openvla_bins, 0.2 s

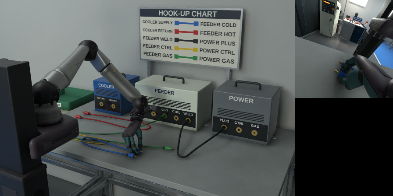R -45 240 1553, 23 97 3, -61 17 -77, 13, tips 15 32 124, 23 60 125, 6 60 125, -10 42 56, -22 42 51. Base. Camera 1547, -2 -95 -31

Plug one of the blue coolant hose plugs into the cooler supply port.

124 116 133 130 120 126 1 128 128 128 128 128 128 128 128 128 128 128 128 128 128 128 128 128 128
